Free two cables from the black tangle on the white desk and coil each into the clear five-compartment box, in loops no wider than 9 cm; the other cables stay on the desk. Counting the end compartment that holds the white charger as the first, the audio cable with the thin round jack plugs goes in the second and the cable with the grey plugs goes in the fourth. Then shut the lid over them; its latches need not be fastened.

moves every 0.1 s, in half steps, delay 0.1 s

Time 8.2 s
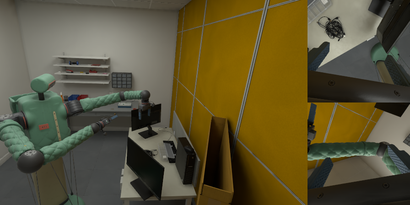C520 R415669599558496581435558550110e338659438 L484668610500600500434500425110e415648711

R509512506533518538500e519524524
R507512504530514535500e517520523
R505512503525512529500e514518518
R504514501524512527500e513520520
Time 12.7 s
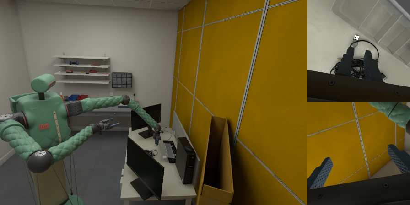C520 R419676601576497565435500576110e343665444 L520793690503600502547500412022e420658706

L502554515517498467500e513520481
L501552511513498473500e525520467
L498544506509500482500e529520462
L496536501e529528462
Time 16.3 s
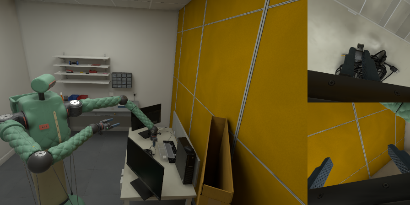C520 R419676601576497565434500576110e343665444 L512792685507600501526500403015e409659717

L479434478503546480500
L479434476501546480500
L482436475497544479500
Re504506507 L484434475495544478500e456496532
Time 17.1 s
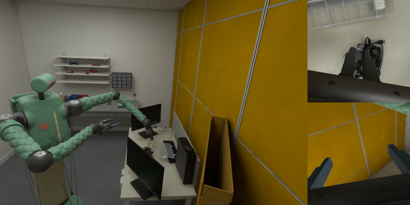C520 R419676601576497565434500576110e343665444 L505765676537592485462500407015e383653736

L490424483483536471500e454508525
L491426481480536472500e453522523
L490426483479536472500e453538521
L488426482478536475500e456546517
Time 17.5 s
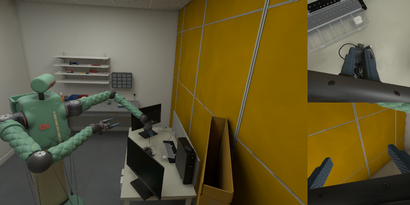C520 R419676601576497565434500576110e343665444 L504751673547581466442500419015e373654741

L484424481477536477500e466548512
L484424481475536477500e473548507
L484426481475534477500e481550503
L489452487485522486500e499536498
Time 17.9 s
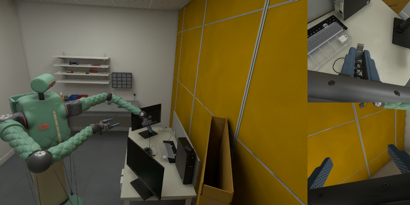C520 R419676601576497565435500576110e343665444 L502734669547562438421499439015e360665746

Le512514495
L497494497498502499500
hold
L496496501
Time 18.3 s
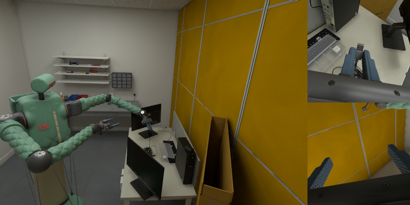C520 R419676601576497565435500576110e343665444 L501730667545557432417500445015e359666746

hold
hold
R498496501500500500495 L496492499
R509498506e513502520 L491472494498504499500
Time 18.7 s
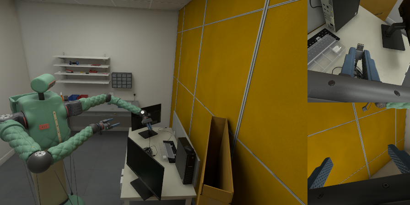C520 R419676601576497565435500576110e343665444 L501730668545557432417500445015e359667746

R522498512501502498494e520506528 L487450486497510497500
R527498515e520514528 L486440484495512497500
R529500516502500499495e519518530 L486438484493514496500
R529500514502500499500e519512530 L484434483493514496500
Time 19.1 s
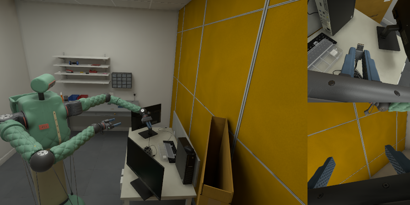C520 R424677603576496565435500576095e346667448 L499721665542555427413500450015e357668747

R527500515501502498495 L482436483493514496500
R527498515501502498500 L482436481493512496500
R527498515501500498495 L482438481493512496500
R527498515502500499500 L479440478492512498500
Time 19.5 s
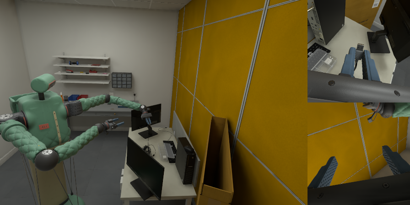C520 R431677606576495564436500577090e348668452 L496710662536550422409500458015e356669747

R529498516502502499495e520512534 L476444473492512498500
R527500515e518510532 L471448468493510496500
R529498516501502498495e519512536 L467448462493508496500
R527498515 L463450459490506497500
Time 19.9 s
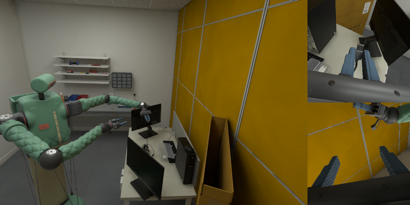C520 R438678610577493564436500577080e351671457 L492699656531546416406500466015e356670747

R527498513501500498495 L462450457490506497500
R527498513501500498500 L462452457490506497500
R527498515502502499495e517514536 L460452454490508497500
R529498516 L460452456490508497500
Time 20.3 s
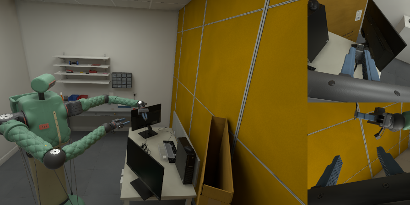C520 R445678613577492563436500577065e354674463 L484688646527539412405500470015e353672747

R529500516501502498495 L462452457490508497500
R527498515 L462452457490506497500
R527500515501500498495 L462452457490506497500
R527498515502500499500 L460452456490506497500
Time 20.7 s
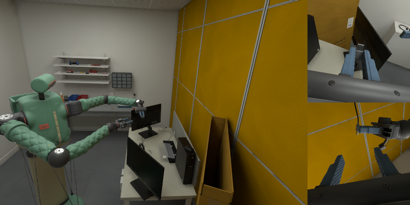C520 R452678616578491562437500578060e356676467 L477680638524533409403499475015e352673747

R526498513e513518537 L460452456490506497500
R514496508e511506528 L460452456491508496500
Re508502519 L463454459493508496500
L478472475494504498500
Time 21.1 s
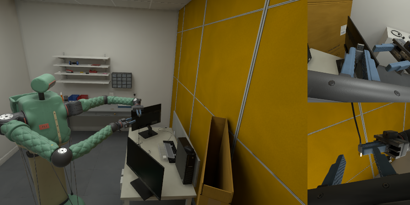C520 R457679619578490562437500578055e358678472 L469669628519526405402500480015e352674747

L489486489
hold
hold
L498498501
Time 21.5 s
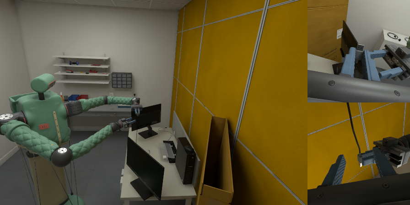C520 R457679619578490562437499578055e358678472 L467667625518524405402500481015e353675747

hold
R494496498
R492494498 L496498499
hold
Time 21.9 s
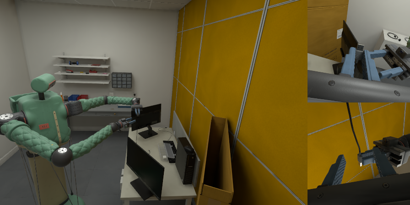C520 R457679619578490562437499578055e358678471 L467667625518524405402500481015e353675747

hold
R496496501 L496496501
hold
R508494508501500498493
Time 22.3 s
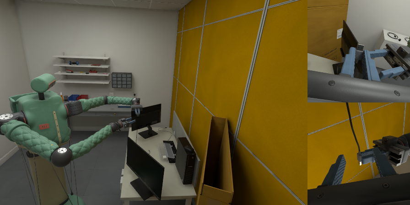C520 R457678619578490562437499578055e358678471 L467667625518524405402500481015e353675747

R529492524e519506546
R544492536500502500486
R549492540498502499500
R544494538498500499493e522508566
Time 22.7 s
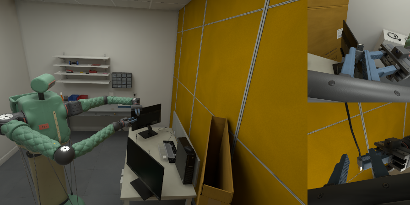C520 R463678624578489562438500578039e360678478 L467667625518524405402500481015e353675747

R537492533e519508561
R527492522501500498495e514506549
R515494512e511506538
R507494506500502500472e507506529
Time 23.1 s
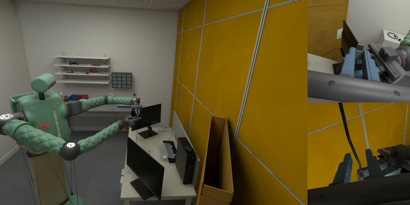C520 R472677631578489562437501578027e364678488 L467667626518524405402500481015e353675747

Re505508522
R498496501500500500500
hold
hold
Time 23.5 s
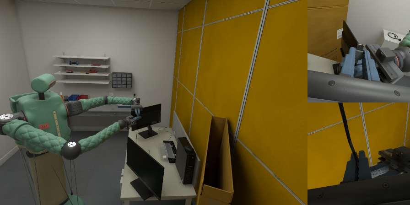C520 R473677632578489562438500578003e364679489 L467667626519524405402500481015e353675747

hold
L496496499500500500521
hold
hold
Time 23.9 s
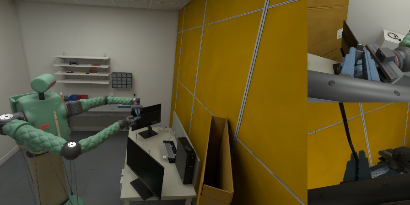C520 R473677632578489562438500578003e364679489 L467667625519524405402500481015e353675747

hold
hold
L495496503
L494494507500500500508
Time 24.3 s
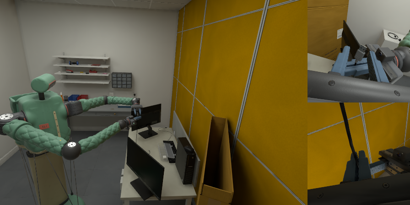C520 R473677632578489562438500578003e364679489 L467667626519524405402500481036e352675747

L492494514
L490496522500500500512
L486504529500498500500
L485516533500494500500
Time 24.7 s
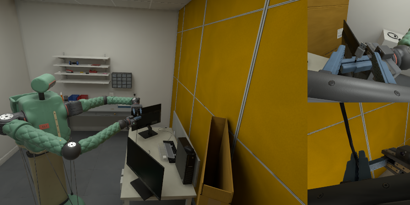C520 R473677632578489562438500578003e364679489 L466667629519524405402500481056e349676748

L483540526500484500500
L484568512498474499503
L483588502497468497500
L485600496497466497500
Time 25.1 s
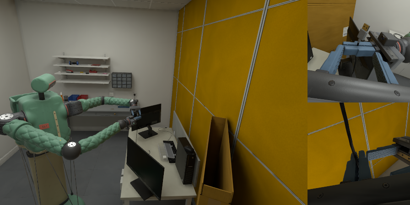C520 R473677632578489562438500578003e364679489 L464679634532523408406500467059e336679750

R496496499 L488604491498466499500
L493606488498470499500
L499594481500480500500
L507582473500490500500
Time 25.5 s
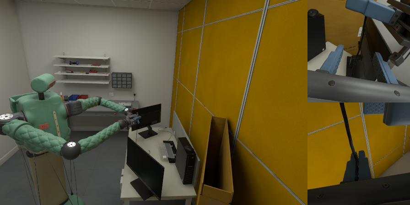C520 R473677632578489562438500578003e364679489 L462702632552521417416500446059e331681750

L518566463
L524544457500500500491
L523526459
L519512466502500501470
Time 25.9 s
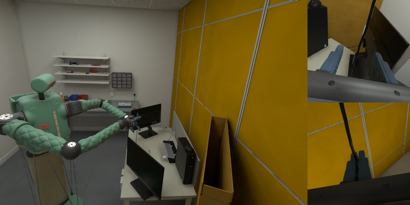C520 R474677632578489562438500578003e364679489 L467715624554520419417500444054e341686747

L513502474
R494494500 L504498485500500500479
L500496494
hold
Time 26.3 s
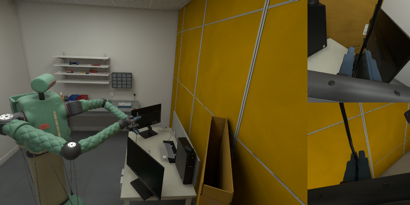C520 R473677632578489562438500578003e364679489 L470717619554521419417500444009e346685747

hold
hold
hold
L496496499
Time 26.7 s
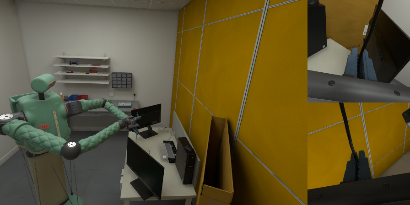C520 R473677632578489562438500578003e364679489 L470717619554521419417500444008e346685747

R496496499 L496496499
hold
L496494499
hold
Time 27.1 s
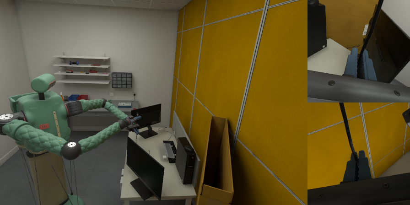C520 R473677632578489562438500578003e364679489 L470717619554521419417500444008e346685747

hold
R496496499499500498500 L496500501
R496492499486502484500e507488514 L500524506
R494490498471506470500e509472513 L505550514500498500500
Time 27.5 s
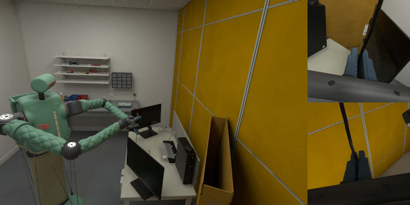C520 R473677632578489562438503578003e364677489 L470718619554521419417500444008e346687746

R494490500465508462500e510464515 L508558517501496498500
R494490500463508461500e509466515 L508562517501496498500
R494490498463508461500e508468517 L508560517500496500500
R495488497463508461500e508462517 L508558519502496501500e494552482
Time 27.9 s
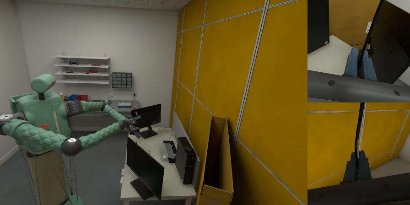C520 R473675632577484561448540576003e366668489 L472731622556520420418500442008e342701743

R495488497465510462500e509460521 L509552521502496501500e496548482
R494488498465512462500e510458523 L512546526500496500500e495550480
R492488500465512462500e509456527 L517536531500496500500e495546480
R492490500465510462500e507460527 L520528534502496501500e498538483
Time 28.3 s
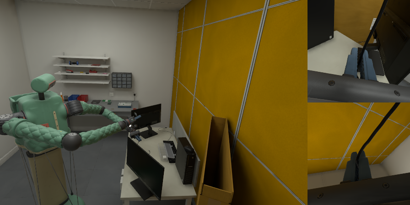C520 R473674631577479561467568566003e367660490 L475742626558521422420500440008e340707740

R494490500463512461500e506476524 L521522537502496501500e502534484
R494490498464514464500e505502520 L521518537500496500500e504530486
R495488497465516462500e504516516 L523518539500496500500e506528485
R495488497467516462500e504522516 L523516539500496500500e506528485
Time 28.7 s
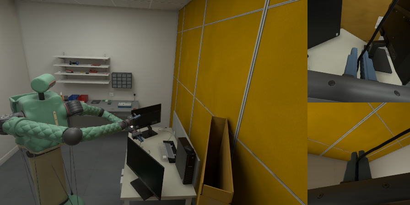C520 R472673631575473560498590543003e367654492 L480748635561521423422500438008e338714738

R494488498467516462500e504522516 L523516539500496500500e507528483
R492490498467516462500e503522513 L523518539502496501500e508526484
R492490498465516462500e503524513 L523516539502496501500e510526484
R492490498465518462500e503526513 L524518542500496500500e513526483
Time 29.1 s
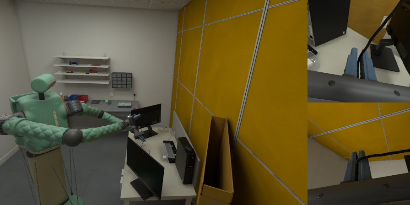C520 R472671631574468559524595521003e367656493 L485752642562522425423500436008e337718736

R492488498467518462500e502522515 L523518539500496500500e515524483
R494488498468518465500e504518518 L523518539500496500500
R494492498481510478500e503518513 L523518539502496501500
R494494498494504492500 L523518539502496501500
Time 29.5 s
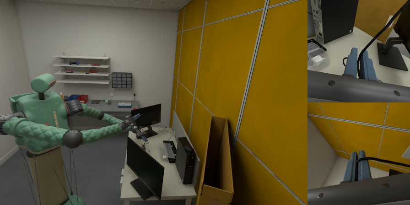C520 R471670631573463558550586492003e367659493 L491757651564522426425500434008e338722733

L523516539500496500500
L523514539500496500500
L522520541500494500500
R496494499 L521516537
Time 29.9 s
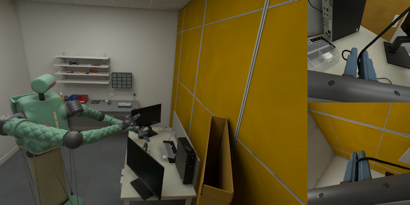C520 R471670630572462558553584489003e367660493 L497761659566522428426500432008e339726731

L512510524
L504500509502498501500
hold
hold
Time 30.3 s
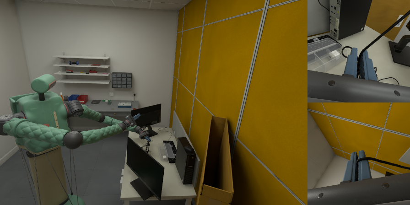C520 R471670631572462558553584489003e367660493 L500764664567522429428500431008e340728730

hold
hold
hold
hold
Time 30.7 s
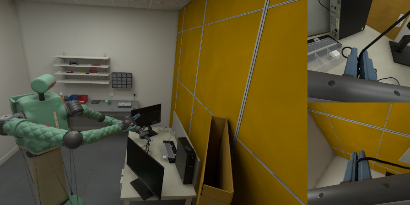C520 R471670630572462558553584489003e367660493 L500764664567523430428500431008e340727730

hold
hold
hold
hold
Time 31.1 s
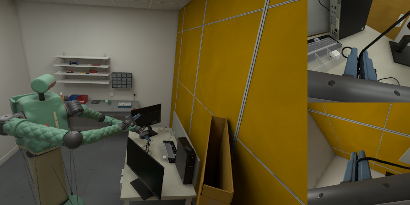C520 R471670630572462558553584489003e367660493 L500764664568523430428500431008e340727730

hold
hold
R494486498 L500498500497496497500
R492478498 L500498500493492494500
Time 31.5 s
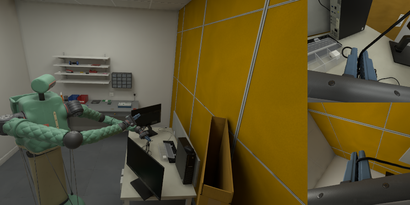C520 R471670630572462558553584489003e367660493 L500764664568523430428500431008e340727730

R492472498 L499500502492490492500
R490472497499500498500 L499500502492490492500
R492472498 L501500502492490492500
R493474496501500498500e503492511 L501500502494490492500
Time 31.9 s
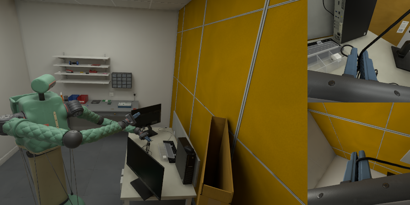C520 R470665630572462558553584489003e367657491 L501764664573514434433500426008e336738723

R493474496 L501500502494488492500
R493472496501500498500 L501500502494488492500
R493472496 L499502502494490492500
R493470496 L499502502494490492500
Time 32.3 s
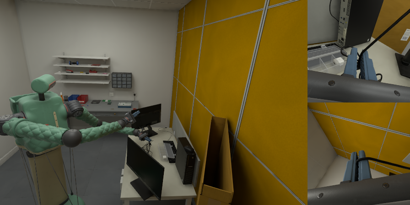C520 R470661630572461558554584490003e367655490 L502764665579507439439500421008e333747716

R492470498501500498500 L499504504494490492500e500538461
R492472498 L499502502494490492500e504526470
R492474498501500498500 L499500502494490490500e507516481
R492474498501500498500 L499500502494490490500e509510490
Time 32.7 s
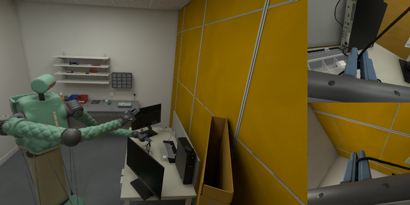C520 R469656629571460558554584491003e367653490 L502765665583500444444500417008e331752711

R492474500501500498500 L499500502495492495500
R492474498501500498500e503492511 L499500502e512504493
R493474496e503490511 L500500500e516500496
R493474496501500498500e503494511 L498500499e516502496
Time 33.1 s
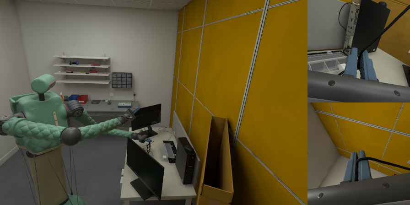C520 R469651629571459557555583491003e366649489 L503766665585495448448500415008e330753710

R492474498 L498502499e514504493
R492472498501500498500 L498502499e514504493
R492472498 L500502500e514504493
R493474496501500498500 L498502499e514504493
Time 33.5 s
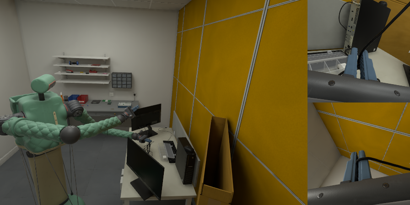C520 R468646628570458557556582492003e366647488 L503767665585495448448500415008e331754710

R493474496 L498500499e514504493
R492474498502500499500 L498500499e514504493
R492474498 L499500498e516504494
R492474498501500496500 L498502499e516502494
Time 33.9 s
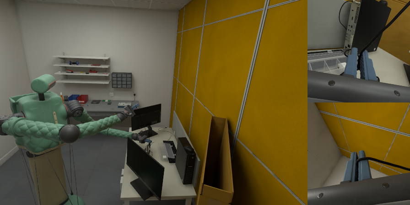C520 R467641628570457557556582493003e366645488 L503768665585495448448500415008e331754710

R492474498 L498502499e514502493
R492474498 L498500499e514504493
R490474497 L500500500e516504494
R490474497501502498500 L500500500e516504494
